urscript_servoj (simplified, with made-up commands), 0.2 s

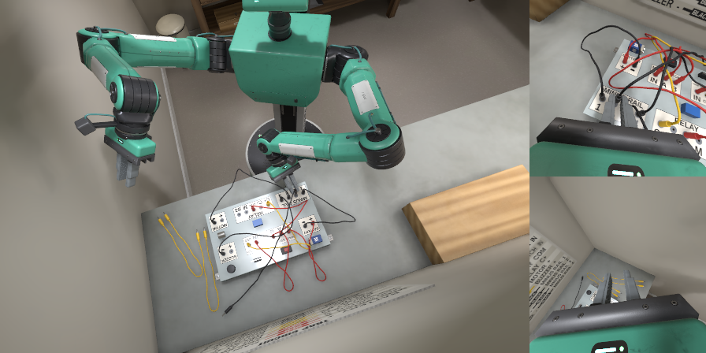R joints 133 37 -101 90 -99 92 70, 673 -254 479, 65 -27 -71, -39 -92 0, 22. L joints 109 16 -117 125 -110 102 152, 491 125 88, 51 50 -70, 70 -71 0, 11. Torso joints 553. Base. Camera 828 176 1033, -36 -17 -92, -21 97 -10
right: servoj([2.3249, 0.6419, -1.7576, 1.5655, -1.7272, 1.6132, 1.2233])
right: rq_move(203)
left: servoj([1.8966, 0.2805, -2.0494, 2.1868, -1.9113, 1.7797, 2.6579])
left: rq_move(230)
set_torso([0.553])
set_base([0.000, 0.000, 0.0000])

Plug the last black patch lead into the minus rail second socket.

left: servoj([1.8814, 0.2938, -2.0580, 2.1925, -1.9309, 1.7572, 2.6670])
left: rq_move(254)
set_base([0.000, 0.000, -0.0002])
